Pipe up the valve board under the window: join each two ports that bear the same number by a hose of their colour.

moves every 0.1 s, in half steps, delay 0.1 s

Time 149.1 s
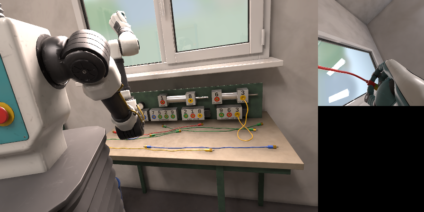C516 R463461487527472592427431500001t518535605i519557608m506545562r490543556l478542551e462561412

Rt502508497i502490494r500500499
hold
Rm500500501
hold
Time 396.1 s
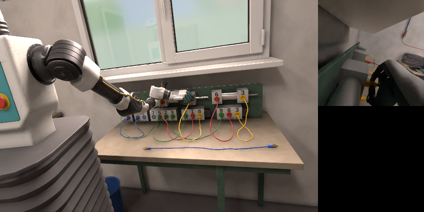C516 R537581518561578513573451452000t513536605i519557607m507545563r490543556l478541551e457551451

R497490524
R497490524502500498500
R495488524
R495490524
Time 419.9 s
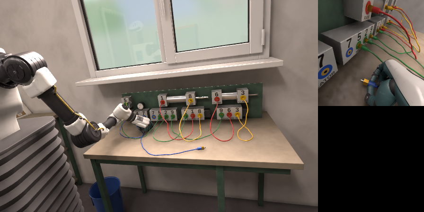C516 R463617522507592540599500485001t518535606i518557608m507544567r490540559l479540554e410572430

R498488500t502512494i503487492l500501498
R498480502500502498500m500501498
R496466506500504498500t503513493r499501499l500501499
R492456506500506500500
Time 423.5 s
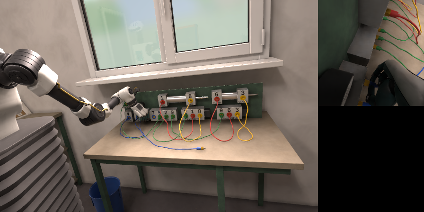C516 R456607541484590540585533458000t515536605i519557608m507546562r490543556l478542551e409559458

R505490526498510500500
R505490526498508500500
R503490526500506500500
R501490522
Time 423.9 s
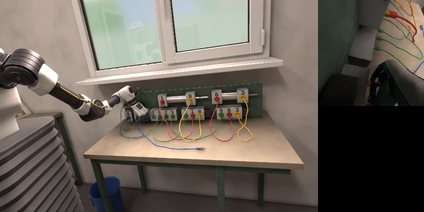C516 R457606543486591538581532452000t511537605i519557608m507546562r490543556l478542551e408555463

R501488524502500500500
R503488524
hold
hold
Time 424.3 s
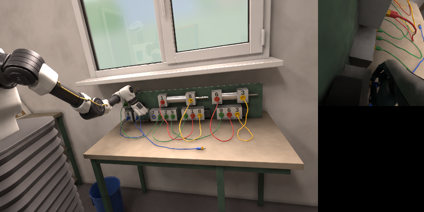C516 R457607543487592538580532450000t510538604i519558608m507546562r490543556l478542551e408554465

R501490518506490498500
R501490514508482498500
R502492508510478498500
R502494504510478498500
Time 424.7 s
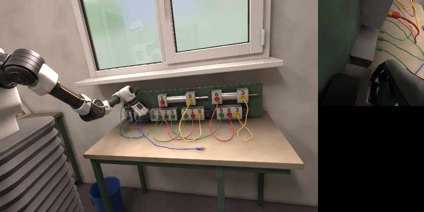C516 R457607543485591539583533456000t511538604i518558608m507546562r490543556l478542551e409556463

R502494502510478496500
R502496500508480498500
R500496500506486498500
hold
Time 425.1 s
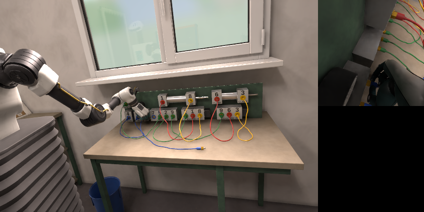C516 R457607543481589542589534469000t513537605i519557608m507546562r490543556l478542551e411560456

R500494502502496500500
hold
hold
hold
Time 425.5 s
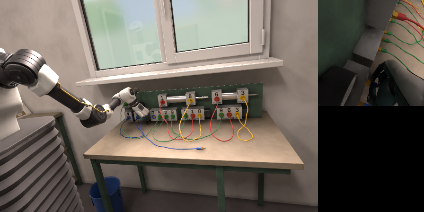C516 R457607543480588542589534470000t513537605i519557608m507546562r490543556l478542551e411560455

R500496498500500500500
R500496494
R500496492498500500500
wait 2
R498496498
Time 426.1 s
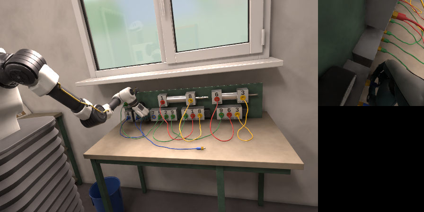C516 R457607542480589542589534470000t514537605i519557608m507546562r490543556l478542551e411560455

hold
hold
hold
R498496498
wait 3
Rt506524483i506475480
Rt503512493i503486492
Rt500499500i500499500
Rt500498500i500502500
Rt500496500i500504500
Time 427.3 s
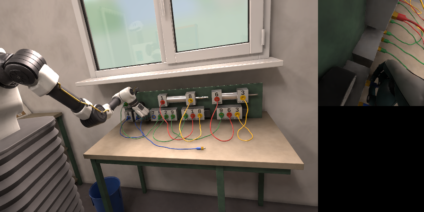C516 R457606542480589541589534470002t513535606i518558608m507546562r490543556l478542551e411560455

Rt501490501i499509499m500499503r500499502l500499502
Rt503489502i499510499m500499506r500497504l500499503
Rt503494501i499506500r500498506l501498506
Rt502500500i499501500m500500506r500499504l500499504
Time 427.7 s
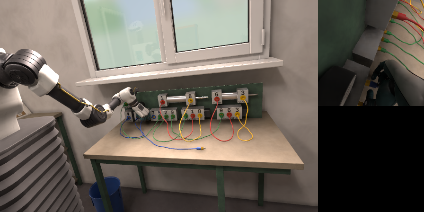C516 R457607542480589541589534470016t515525607i517568607m507544567r490541559l478541553e411560455

R500488496i500499500m500500505l500500503
R502480490502498498500m500499505r500500502l500500502
R505468478
R503462466500498500500r500500502
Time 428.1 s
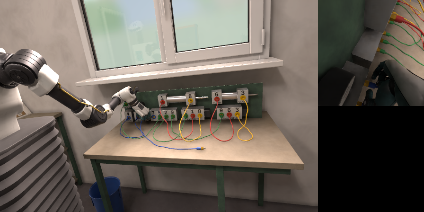C516 R457605541480589542589534471015t517526606i517568607m507544573r490540563l478540558e412561454

R503466442496506506500r500500502l500500501
R504476414493518512500r500500502
R511482390491534512500
R525476377494548510500t501500500l501499501
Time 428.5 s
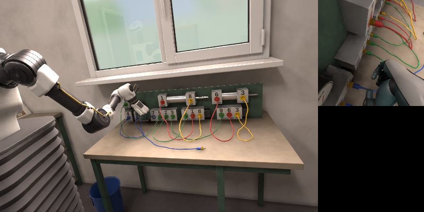C516 R458600529479589541585537463014t517526606i517568607m507543574r490540565l478540559e417563445

R543464380496558504500
R561450389500566496500
R576444405503566486500
R590444422505562478500
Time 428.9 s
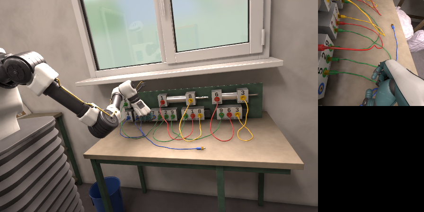C516 R466594509493589545568537437014t517526606i517568607m507543574r490540566l479539560e431562428

R601456428503556476500
R605472431499550478500
R605496427495544482500
R601516422489538485500
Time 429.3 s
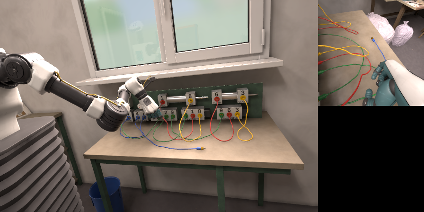C516 R489586493526587542541530414014t517526606i517568607m507543574r490540566l479539560e445551418

R596532416484530489500
R590540412480524493500
R582544410480520495500
R576546405480518497500
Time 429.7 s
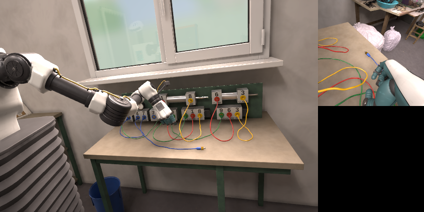C516 R508593476538589527525518405014t517526606i517568607m507543574r490540566l479539560e451545414

R572546401480514499500
R569546397480512499500
R558538404482508499500
R541530424486506499500
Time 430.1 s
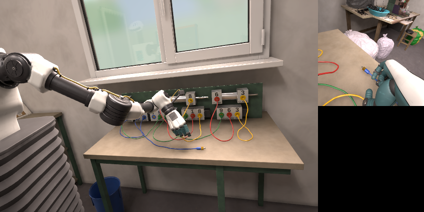C516 R521602459540591513517506402014t517526606i517568607m507543574r490540566l479539560e452543412

R522514453
R507506478
hold
hold
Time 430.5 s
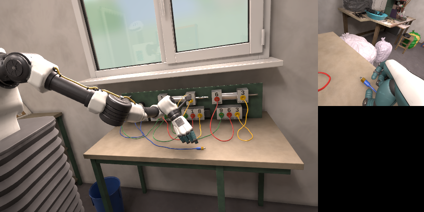C516 R528606447540591506514500401014t517526606i517568607m507543574r490540566l479539560e452543411

hold
hold
hold
R496494500
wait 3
R502506494498502500500t500499500
R509516486498504500500
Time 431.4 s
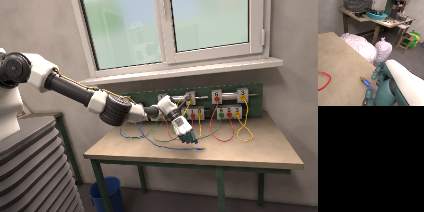C516 R528606448541591506514500401014t517526606i517568607m507543574r490540566l479539560e452543411

R515530483
R517534481500504500500
R513534485500504500500
R504528492
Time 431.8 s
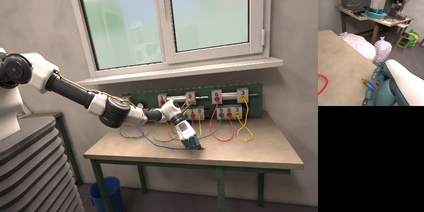C516 R531613444540591504511500401015t517526606i517568607m507543574r490540566l479539560e449547416

R498520498
R496510498
R496502498
hold
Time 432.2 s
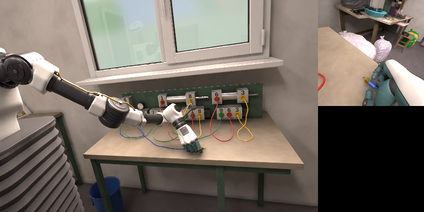C516 R532617444540591504510500401015t517526606i517568607m507543574r490540566l479539560e446549422

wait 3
Rt500505500i501495500
R496496498
Ri500495500
Ri500495500
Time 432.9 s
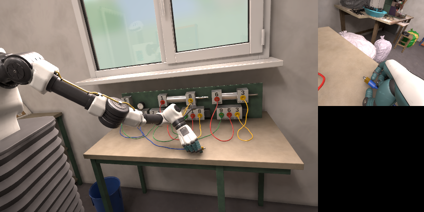C516 R532617444540591504510500401012t518528606i518565608m507543574r490540566l479539560e446549422

Ri500495500
Rt500502500i501495500
Rt500503500i501495500
Rt500501500i500499500
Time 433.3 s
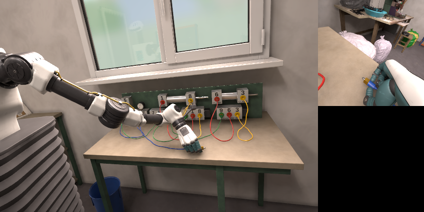C516 R532617444540591504510500401005t518531606i518559608m507543574r490540566l479539560e446549422

Rt500508496i501493495m500500499r500500499l500500499
Rt501516491i503486490m500500497r500500497l500500497
Rt502521487i504481486
Rt502515492i503485490m500500497r500500497l501500497
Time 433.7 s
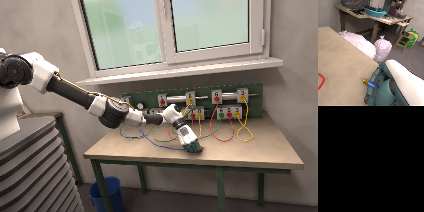C516 R532617444540591504510500401001t517534605i519557607m507543572r490540565l479539558e446549422

Rt502512495i502487493m500500497r500500497l501501497
Rt502508498i502490496m500500497
Ri500490495m500500497r500500497l500500498
Rt502508496m500500497l500500498
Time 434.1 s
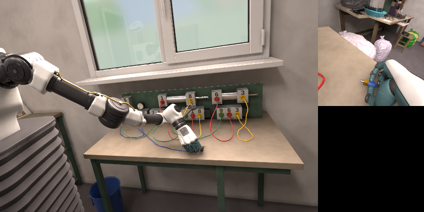C516 R531617444540591504510500401000t517535605i522557608m507544569r491540561l479540555e446549422

Rm500500497r500501497l500500498
hold
Rt502508496m500501498l500501499
R496492500496498500500t503511495i503488493m500501498r499501499l500501499
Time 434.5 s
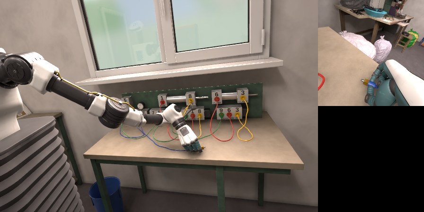C516 R532617444540591504510500401001t517535606i518557608m507544565r491541558l479540552e446549422

R496488498492496498500i503487492r499501499
R496480498486492493500t502512494m500501499l500501499
R494474498482490491500r500501499
R490466502476486489500
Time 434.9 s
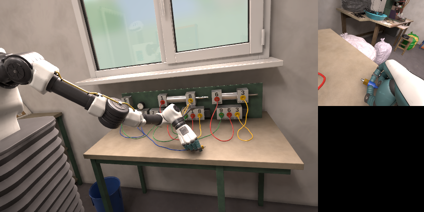C516 R532616443542591501513495401001t518535606i518557608m507545563r490542557l478541551e446550422

R488460503472484489500
R480450507463480484500
R469438513455474478500
R449430524449470472500t502513493i503486491r500501500
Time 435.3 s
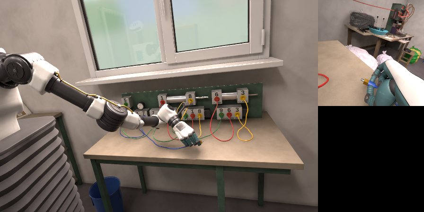C516 R530609444549586489522475406001t518535606i518557608m507545563r490542556l478542551e444552419

R431428531449470468500t503516491i504483488
R414436538455472470500t503519489i504481486
R404446544463472472500t504521487i505479484
R400458550473474479500t504524485i506477482
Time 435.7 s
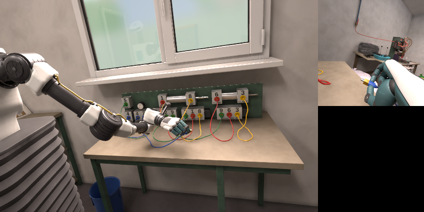C516 R519595449568569474531441425001t518535605i519557608m507545563r490543556l478542551e438558413

R400466554483476485500t504526483i506475479
R399474558490476492500
R399480560496478498500
R403488562502482506500
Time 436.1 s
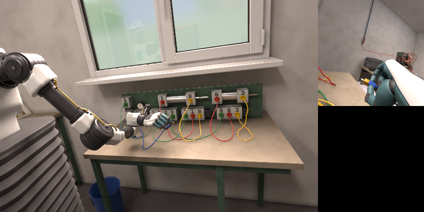C516 R502589458578558477535429439001t518535605i519556608m507545563r490543556l478542551e428566411

R403492566507484514500
R409498572511484523500
R417504576513484529500t505523485i506476481
R430514585512482535500t504520488i505479484m500500499r499501498l500501499
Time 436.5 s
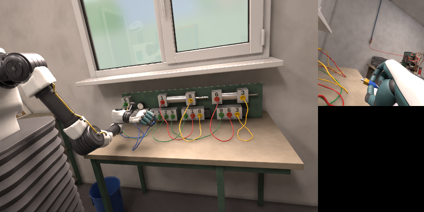C516 R481587472576564489548434442000t517535605i519557608m507545563r490543556l478542551e416572414

R444522590510480538500t503516491i504483488m500501498l500501498
R458528596510476540500t502511494i503486491l500501499
R472532599510474540500t503514493i504485490
R484534601512472539500t503517491i504482487m500499501r500500501l500499501
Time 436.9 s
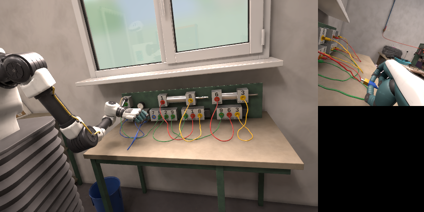C516 R469592491558582504570453446001t518535605i519557608m507546561r489544554l478543549e407574425

R495534604512470535500t503520489i505480485
R506534602515468533500t504522486i506478482
R518534601515468531500t504525484i506476480
R524530587515472527500t504526483i506475479
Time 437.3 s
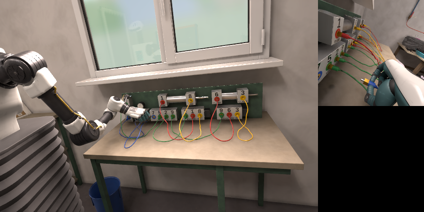C516 R467600512534592520588476459001t518535605i519556608m507545562r490544555l477542550e407571435

R527528563511480521500
R520520535507488512500
R511508513504494506500
hold
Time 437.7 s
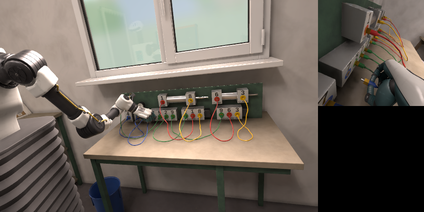C516 R471607526517594530595492471000t518535605i519557608m507545562r490544555l477542550e411567442

Rt504521486i505478482
Rt504517490i505481486m500501499r500501498l500501499
R498496498t503513493i503484489m500501498
Rt502510495i503487491m500500499r500500499
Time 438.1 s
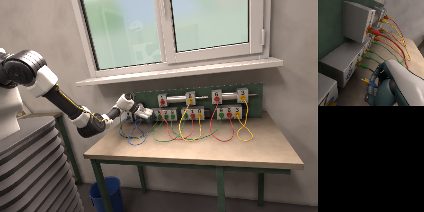C516 R471607526515594531596494472001t518535605i519556608m507545562r490544555l477542550e412567442

Rt502511495m500499501l501500501
R500496498
Rr500500501
hold
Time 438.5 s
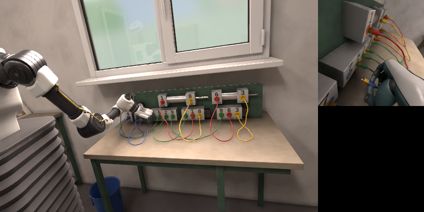C516 R471607526515594531596494472001t518534606i519556608m507545562r490544554l477543550e412567442

R498496498
hold
R498496500
R502496510500496500500
R505494522500492500500
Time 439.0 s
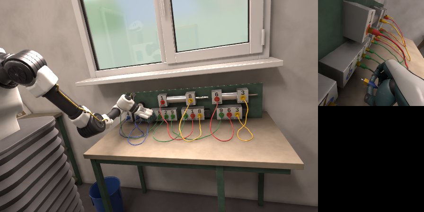C516 R471607527515594531596493472001t518534606i519556608m507545562r490544555l478543550e412567442

R509492528500490500500
R509492528502490502500
R505494520
R503494516
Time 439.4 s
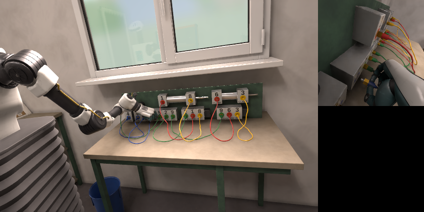C516 R473607532512594532597495478001t518534606i519556608m507545562r490544555l478543550e412565446

R501494514
R501496512
hold
Rt502513494i503486490m500500501r500499500l501499500
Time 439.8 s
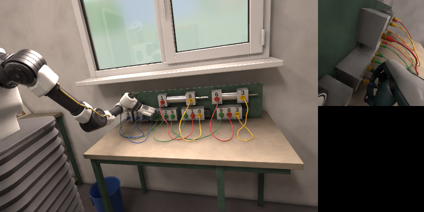C516 R474607534512594532597495478001t518534606i519556608m507545562r490544555l478543550e412563449

Rt503516492i504483488
Rt503519490i504481486
Rt504522487i505478482
R498494506500504498500t504525484i506476479
